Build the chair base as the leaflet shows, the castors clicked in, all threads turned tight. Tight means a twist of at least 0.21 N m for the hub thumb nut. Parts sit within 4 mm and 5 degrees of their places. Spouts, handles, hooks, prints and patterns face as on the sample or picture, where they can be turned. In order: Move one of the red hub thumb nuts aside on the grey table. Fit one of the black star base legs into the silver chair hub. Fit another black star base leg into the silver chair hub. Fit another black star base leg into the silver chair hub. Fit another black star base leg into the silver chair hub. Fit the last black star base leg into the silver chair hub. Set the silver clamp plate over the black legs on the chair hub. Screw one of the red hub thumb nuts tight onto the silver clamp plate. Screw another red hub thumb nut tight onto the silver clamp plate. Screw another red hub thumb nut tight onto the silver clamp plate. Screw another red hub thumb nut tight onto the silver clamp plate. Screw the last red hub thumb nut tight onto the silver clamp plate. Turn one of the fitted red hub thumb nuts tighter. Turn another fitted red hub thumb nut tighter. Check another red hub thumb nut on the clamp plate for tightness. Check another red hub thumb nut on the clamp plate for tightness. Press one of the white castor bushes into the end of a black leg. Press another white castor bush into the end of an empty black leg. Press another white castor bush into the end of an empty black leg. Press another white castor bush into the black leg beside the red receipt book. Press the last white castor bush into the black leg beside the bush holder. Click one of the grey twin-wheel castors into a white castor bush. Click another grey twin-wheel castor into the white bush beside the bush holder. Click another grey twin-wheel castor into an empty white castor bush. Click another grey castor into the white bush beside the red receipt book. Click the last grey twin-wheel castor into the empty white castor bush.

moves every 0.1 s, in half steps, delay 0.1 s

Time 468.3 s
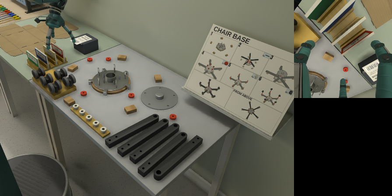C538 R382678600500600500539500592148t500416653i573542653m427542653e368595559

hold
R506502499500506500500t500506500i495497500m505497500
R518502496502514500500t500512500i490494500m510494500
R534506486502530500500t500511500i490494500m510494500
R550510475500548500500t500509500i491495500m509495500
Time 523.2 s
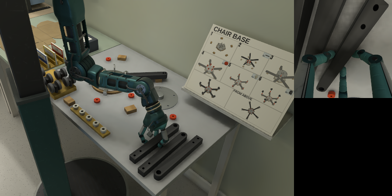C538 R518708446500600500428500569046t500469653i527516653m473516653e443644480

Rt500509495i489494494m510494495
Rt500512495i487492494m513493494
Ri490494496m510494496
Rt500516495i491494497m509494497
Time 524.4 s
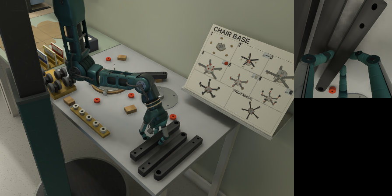C538 R518702446500600500428500569039t500467653i522512651m478513651e442644480

R487420536500498500500i495491497m504492497
R477436563500494500500i495491497m504492497
R468460585500492500500i496491497m504492497
R461482599500490502500i496491497m503491497
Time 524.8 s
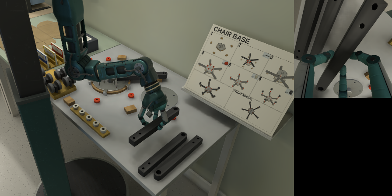C538 R515688454500600500427501568039t500467653i522512651m478513651e439644481

R460494603500488502500i496491497m503491497
R462500605502484500500i497491497m503491497
R464500602502480500500i497491498m502491498
R462500603502476502500i497490498m502491498
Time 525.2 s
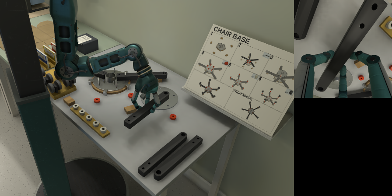C538 R507685475500600499421501561039t500467653i522512651m478513651e429643479

R462500605502474502500t500516494i498490497m502491498
R462500605502472500500i497490497m502491498
R462500605502472500500i498490497m502491498
R462500605502472502500i498490498m502491498
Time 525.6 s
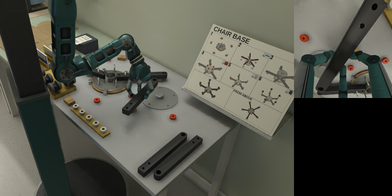C538 R499685497500600500411501545039t500467653i522513651m478513651e428643473

R462500605502472502500i498490498m502491498
R462500605500474502500i498490498m502491498
R462500605500476502500i497490498m502491498
R462500607502480502500i497490498m502491498
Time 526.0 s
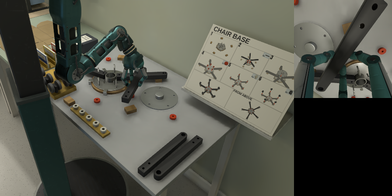C538 R491685519500600500404500527039t500467653i522513651m478513651e435644473

R462500607502482502500i497490498m502490498
R462498607500486500500i497490497m502491498
R464498604500490500500i497490497m502491498
R462498605502492502500i497490497m502490498
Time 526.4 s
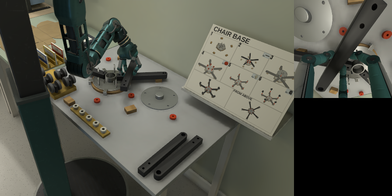C538 R483686542500600500401500514039t500467653i522513651m478513651e442644485

R462498603502494502500i498490497m502490498
R462498603t500516494i498490497m502490498
R462498603i498490498m502491498
R462498603502502500500i498490498m502491498
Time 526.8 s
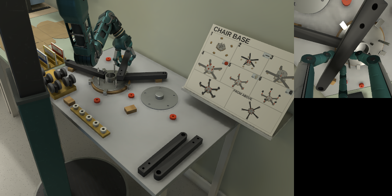C538 R475686564500600500400500510039t500467653i522513651m478513651e445641502

R464498602502504500500i498490498m502491498
R465496598502506502500i497490498m502491498
R469498589500506502500i497490498m502491498
R477508561500504500500i497490498m502491498
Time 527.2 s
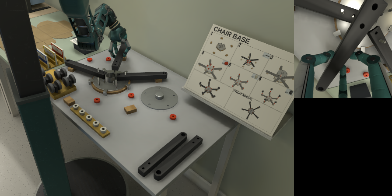C538 R467686586500600500401500512039t500467653i522513651m478513651e444633522

R487518532i497490497m502491498
R496514509502502500500i498490497m502491498
Ri498490497m502491498
R502498498i498490498m502491498
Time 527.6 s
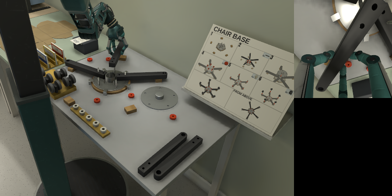C538 R463689595500600500401500514039t500467653i522513651m478513651e443627531

Ri498490498m502491498
Ri498490498m502491498
Ri497490497m502491498
Ri497490497m502491498
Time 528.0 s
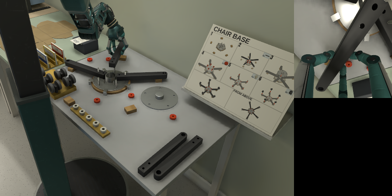C538 R463689595500600501401500515039t500467653i522513651m478513651e443627531

Ri497490498m502491498
Ri498490498m502491498
Ri498490498m502491498
R498498500502500500500i497490497m502491498
R498500500504502499500i497490497m502491498
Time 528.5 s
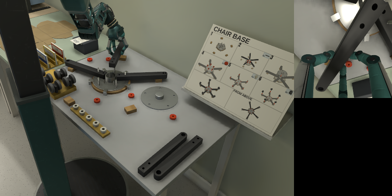C538 R463689595500600501401500515039t500467653i522513651m478513651e443627531

R498502498508504498500i498490497m502491498
R498506498512504497500i498490498m502491498
R498512498512504497500i498490498m502491498
R498518498i498490498m502490498
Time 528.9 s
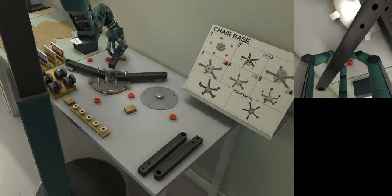C538 R463690595501600506401500517039t500467653i522513651m478513651e442629528

R498520500i498491498m502490497
R500522500i498491498m502490497
R500522500i498491498m502490497
R500520500i499491498m502490497
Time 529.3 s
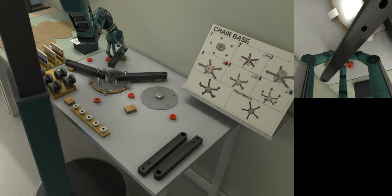C538 R463694595501600508402500518039t500467653i521512651m478513651e442630528

R500512500i499491498m502490497
R499508496i499491499m502490498
Ri499491499m502490498
Ri499491499m502490498
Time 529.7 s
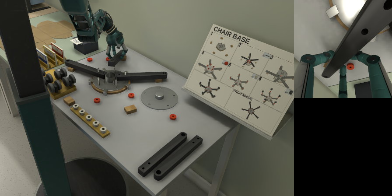C538 R463696595502600509402500518038t500467652i521512651m478513650e442629528

Ri499491498m502490498
R499504496i499491498m502490498
R500496498500500500500i499491498m502490498
R500488498504500499500i499491498m502490498
R502484498510498500500i499491498m502490498
R502482498516498498500i499491498m502490498
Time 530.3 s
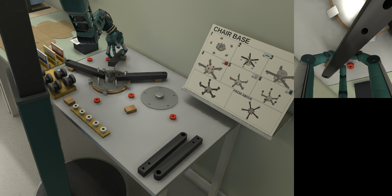C538 R463695595502599511402500518039t500467652i521512650m478513651e442630527

R501482494520498498500i499491498m502490498
R501480494520498498500i499491498m502490498
R501480494520498498500i499491498m502490498
R499482496518498496500i499491498m502490498
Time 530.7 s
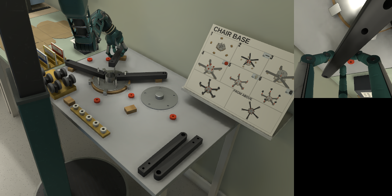C538 R463691595503597525401499516039t500467652i521512651m478513651e442635519

R499488494514498497500i499491498m502490498
R499492496510498498500i499491498m502490498
Ri499491498m502490498
Ri499491499m502490498
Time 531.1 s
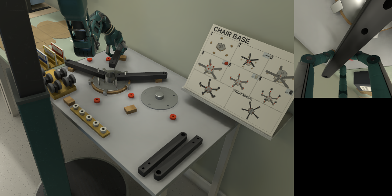C538 R463689594505594533401500515039t500467652i521512651m478513651e441638512

Ri499491499m502490498
Ri499491498m502490498
Ri498491498m502490498
Ri498491498m502490498
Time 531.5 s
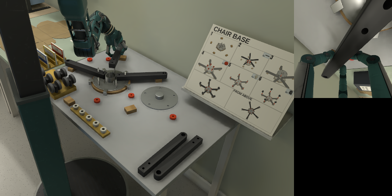C538 R463689594505594533401500515039t500467652i521512651m478513651e441638512

Ri499491498m502490498
Ri499491498m502490498
R502500500i499491498m502490498
R502504502498502500500i499491498m502490498
R502512502i499491498m502490498
R502516500498500500500i499491498m502490498
